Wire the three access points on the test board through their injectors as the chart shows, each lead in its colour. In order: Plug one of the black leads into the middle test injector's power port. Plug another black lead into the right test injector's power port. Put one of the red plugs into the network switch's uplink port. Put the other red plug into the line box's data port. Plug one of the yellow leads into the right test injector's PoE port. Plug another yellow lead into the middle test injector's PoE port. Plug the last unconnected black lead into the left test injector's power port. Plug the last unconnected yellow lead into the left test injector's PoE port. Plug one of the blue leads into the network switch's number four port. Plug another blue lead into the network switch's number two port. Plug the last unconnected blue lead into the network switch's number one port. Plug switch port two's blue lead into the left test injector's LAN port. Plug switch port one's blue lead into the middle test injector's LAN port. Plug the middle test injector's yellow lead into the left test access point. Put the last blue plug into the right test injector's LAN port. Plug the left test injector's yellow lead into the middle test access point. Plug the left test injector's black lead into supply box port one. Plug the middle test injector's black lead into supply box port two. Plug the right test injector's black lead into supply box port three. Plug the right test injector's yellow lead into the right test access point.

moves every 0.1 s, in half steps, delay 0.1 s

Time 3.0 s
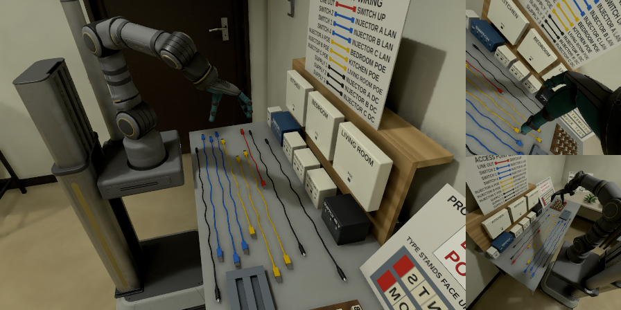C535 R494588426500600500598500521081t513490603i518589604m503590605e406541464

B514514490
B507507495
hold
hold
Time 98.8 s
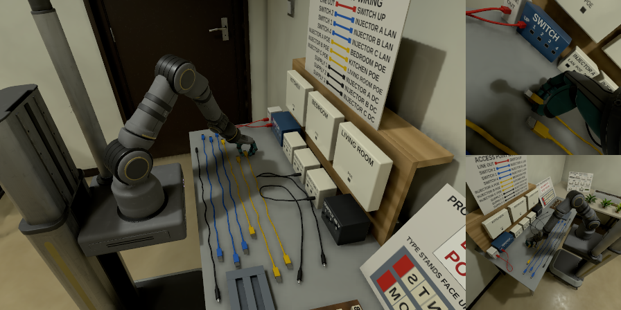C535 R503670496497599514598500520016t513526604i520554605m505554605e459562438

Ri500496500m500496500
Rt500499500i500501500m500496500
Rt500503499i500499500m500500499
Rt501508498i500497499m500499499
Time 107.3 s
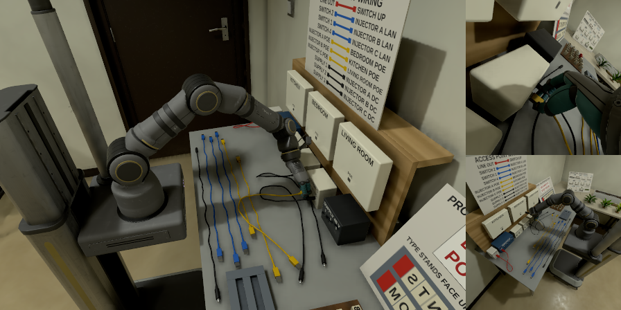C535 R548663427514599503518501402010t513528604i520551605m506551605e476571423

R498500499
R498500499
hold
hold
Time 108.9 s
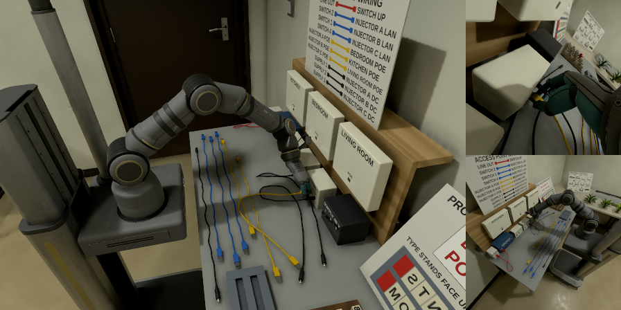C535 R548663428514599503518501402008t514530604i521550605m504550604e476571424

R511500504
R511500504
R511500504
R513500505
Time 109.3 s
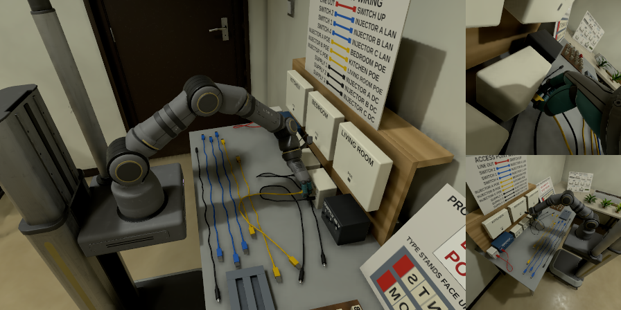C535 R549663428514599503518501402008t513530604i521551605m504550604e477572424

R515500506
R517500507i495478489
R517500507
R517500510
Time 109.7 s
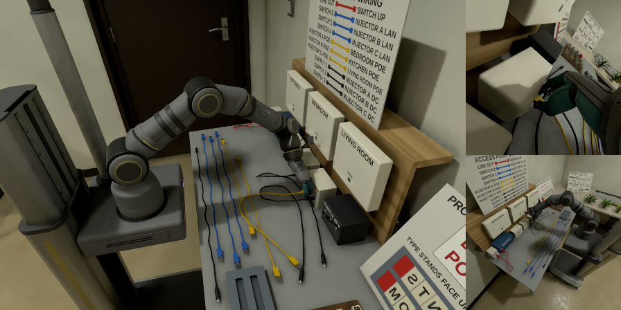C535 R550663428513599503517501402008t513530604i521551605m504550604e478573424

R516500509
R517500510
R519500511
Rt507538475
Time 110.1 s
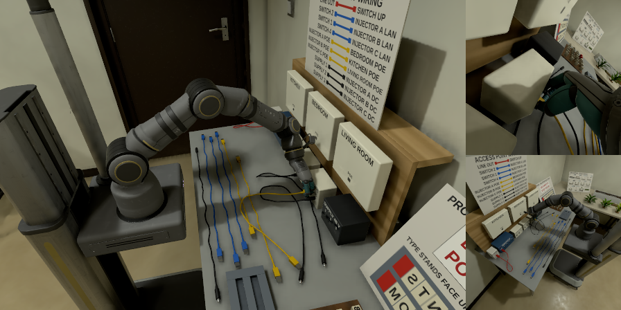C535 R551663428513599503517500401008t512530604i521551605m504551605e478575424

hold
hold
R509500508
R503500506
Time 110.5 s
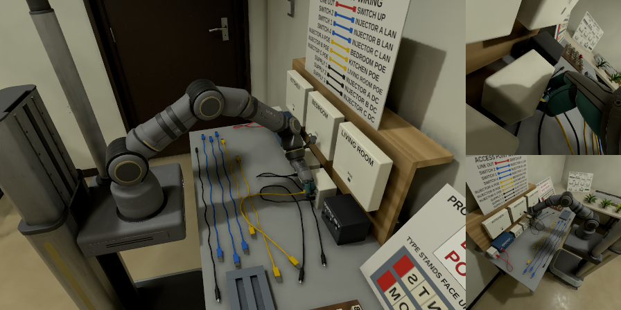C535 R551663428513599502517500401008t510531603i521551605m504551605e479575424

R498500503
R496500503
R497500501
hold
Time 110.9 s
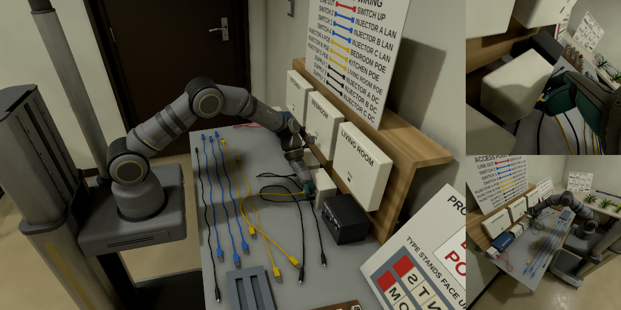C535 R551663428514599503518501402008t512530604i521551605m504551605e478574424

hold
R497500501
R496500500
hold
hold
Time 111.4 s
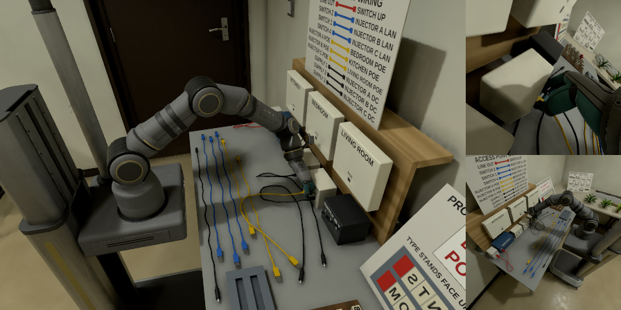C535 R550663428514599503518501402008t513530604i522551605m504551605e477573424

hold
R498498499500500500500
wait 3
Rt502526488i496487495m500488494
Rt500505498i499498499m500498499
Rt500499500i500501500m500501500
R498500499t500499500i501501500m500501500
Rt500499500i501501500m500501500
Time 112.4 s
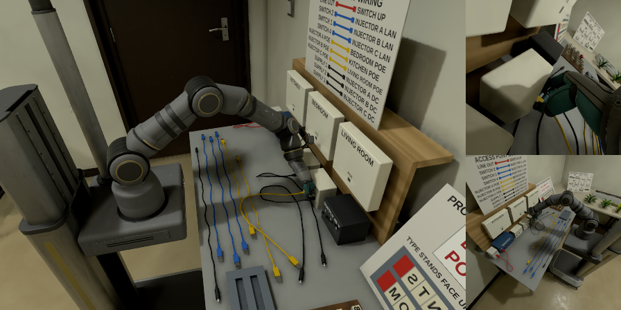C535 R550663428514599503518501402012t513528604i521553606m504552605e477573424

Rt500498500i500502500m500502500
Rt500495500i499504500m500505500
Rt500495500m500506500
Rt500497500i499501500m501506500
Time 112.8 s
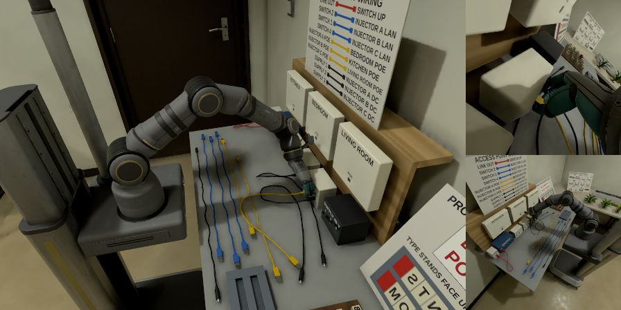C535 R550663428514599503518501402018t512525604i521555606m504555605e477573424

hold
hold
Ri499499500m501504501
Rm501503501
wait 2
R499496497t500499501i500502500m500504501
R495488497
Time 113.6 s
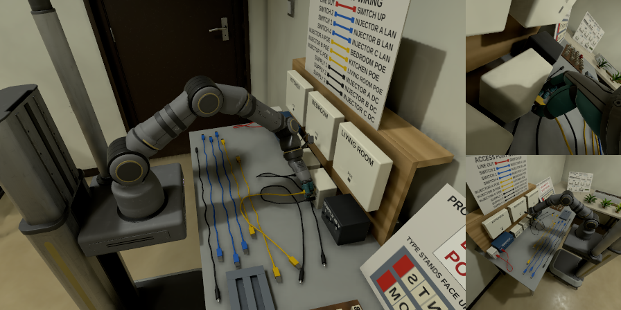C535 R550663428514599503518500402022t512523604i520555606m506559605e477573424

R486472497502498501500t500499500
R477456496500494500500m500499500
R463440493500488500500m500496500
R448430494500480500500m500495500
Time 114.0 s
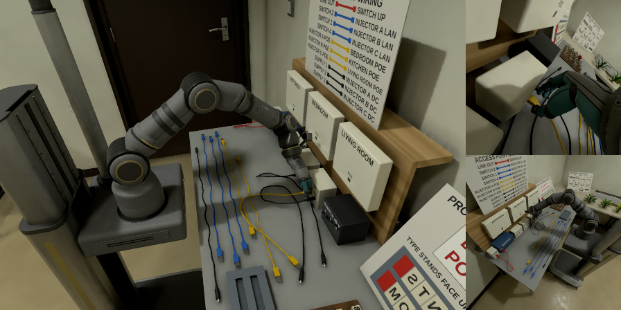C535 R548659428514599504519501402025t512522605i520557606m506562606e475569423

R434432504500468500500
R429442520500458500500m500498499
R431464546499450502500
R436482569499444502500
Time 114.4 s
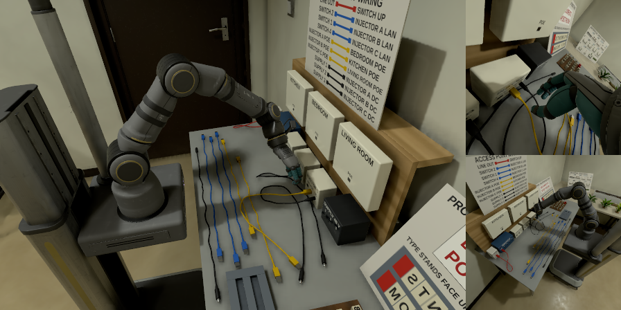C535 R537647429514599506537501407023t512522604i520557606m506557606e462555419

R439498587499440502500
R440504595499438502500
R438506598502438501500
R436506597502438501500
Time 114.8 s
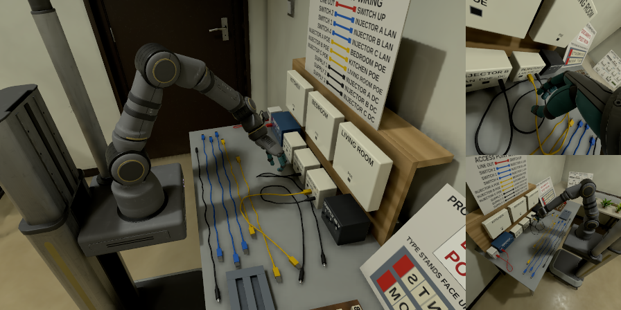C535 R526645443511599510568500426023t512522604i520557606m506557605e453549419

R433506598502436501500
R432508597500436500500
R428508595500438500500
R427510592500438500500
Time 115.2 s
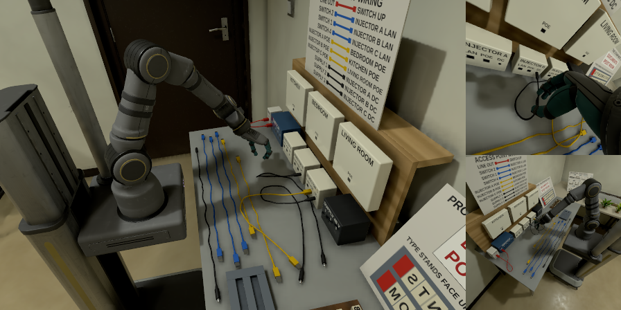C535 R514646462506599513591500459023t512522604i520557606m506557605e448547421

R430516587500440500500
R436526581502442501500
R446536568502450501500
R458538554502456501500e520514521
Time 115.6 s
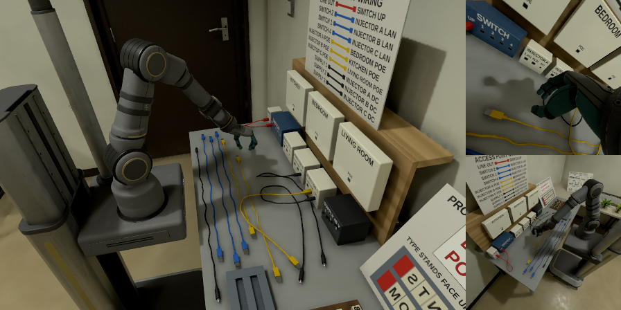C535 R501649478501599514600500495023t512522604i520557606m506557605e446547423

R473532535502468501500e519514515
R485522522502480501500
hold
R498502503
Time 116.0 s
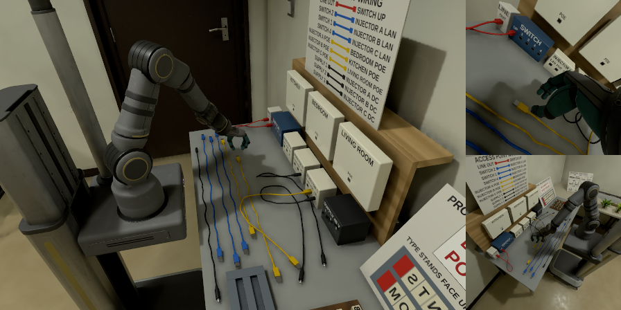C535 R495655486497599514598500518023t512522604i520557606m506557605e449549426

R500498500500500500500
hold
hold
R501506498
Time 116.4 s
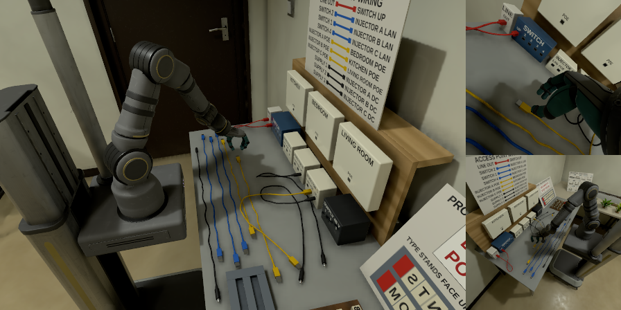C535 R494656487497599514598500519023t512522604i520557606m506557605e449550427

R501514498
R503530499
R503542499500502500500
R503550499
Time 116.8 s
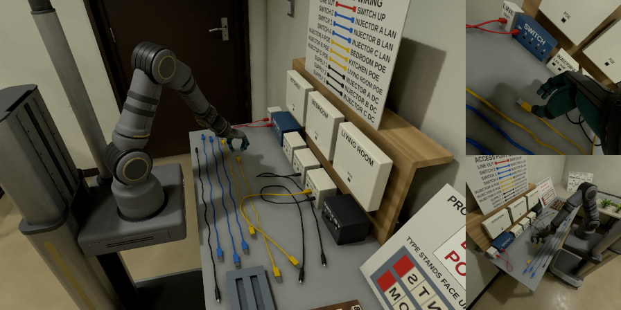C535 R494658487497599514598500519023t512522604i520557606m506557605e450551428

R503546499
R503538499
R501530498
R502522497
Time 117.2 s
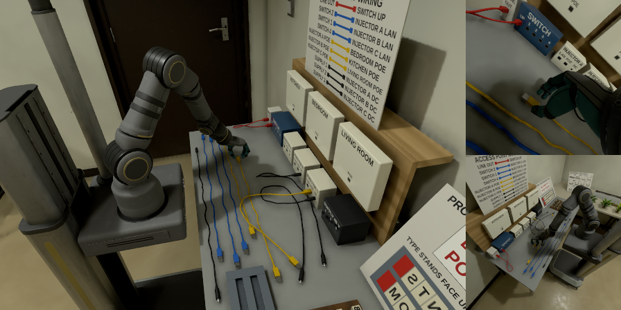C535 R495667487497599514598500518023t512522604i520557606m506557605e455555432

R501514498
R501506498
hold
hold
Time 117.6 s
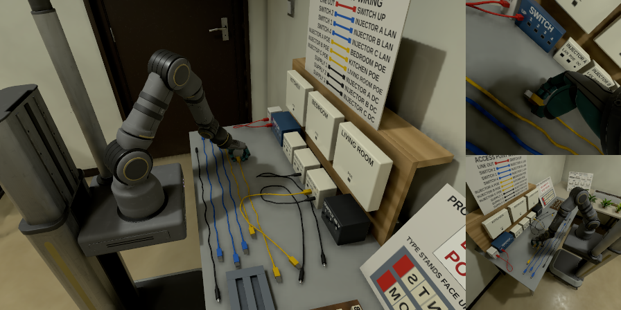C535 R495670487497599514598500518023t512522604i520557606m506557605e456557434

Rt500502500i500496499m500498500
Rt500504500i500494499m500496500
Rt500504500i500494500m500496500
Rt500504500m500496500
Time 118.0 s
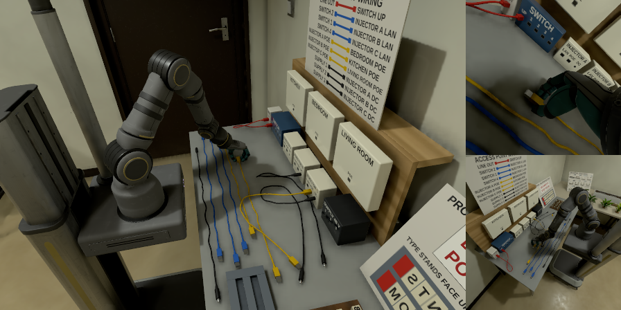C535 R495670487497599514598500518017t512524604i520553605m506554605e457557434

Rt500504500i500496500m500496500
Rt500504500i500494500m500496500
Rt500499500i500499500
Rt501504499i499498499m499499499
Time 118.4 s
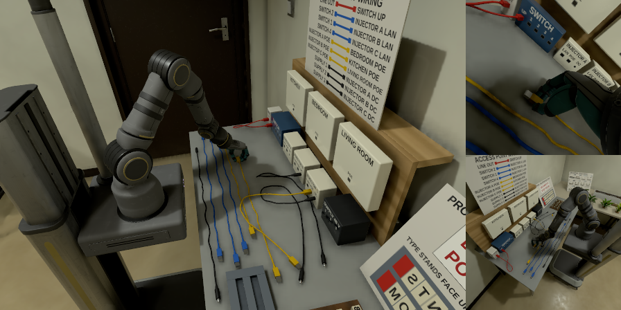C535 R495670487497599514598500518012t512526605i520550606m506551605e457557434

Rt501509497i499497498m499498498
Rt501510497
Ri500496499m500497499
Ri499495499
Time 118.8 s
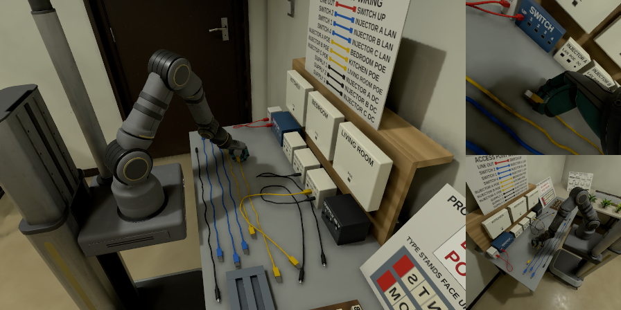C535 R495670487497599514598500518011t512527604i520550605m505551605e457557434

hold
Rm500496499
hold
hold
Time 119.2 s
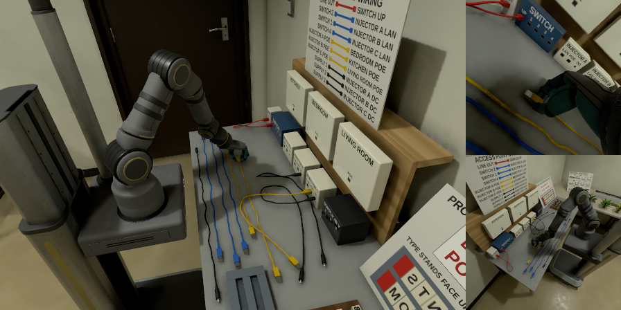C535 R495670487497599514598500518011t512527604i520550606m506551605e457557434

R501494498t501512496i499493497m499494497
R500486500500502500500t502517494i499491496m499492496
R500472500500504500500
R503460504500506500500
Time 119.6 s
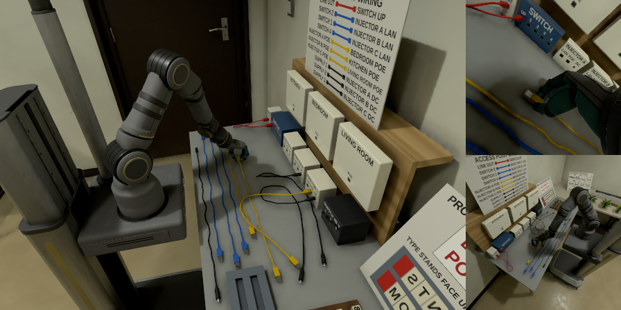C535 R495669487498599514598500517010t512528604i520549605m505550605e456557433

R509448512500508500500m500493497
R519444522500508500500
R533446539500508500500
R544454552500508500500
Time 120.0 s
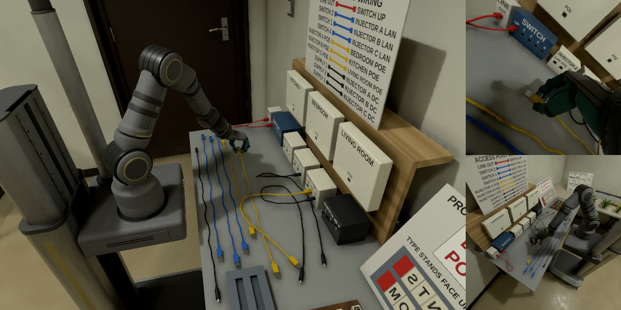C535 R497660490498599514599500513010t512528604i520549605m506550605e452553431

R553466569500508500500
R562478578500510500500
R567486586500510500500
R569490585500512500500
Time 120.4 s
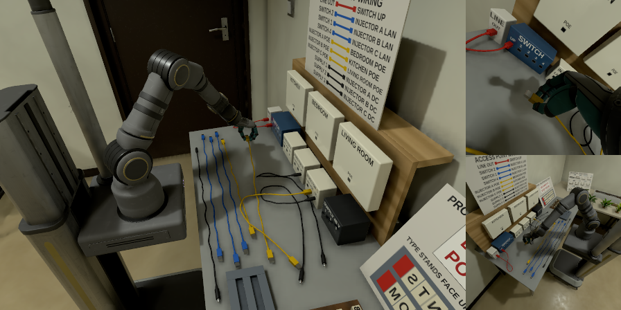C535 R507654503499599514600500507009t512528604i520549605m506550605e456557434

R563492563501516498500
R556492531501524498500
R544490488501534498500
R533490450501544498500
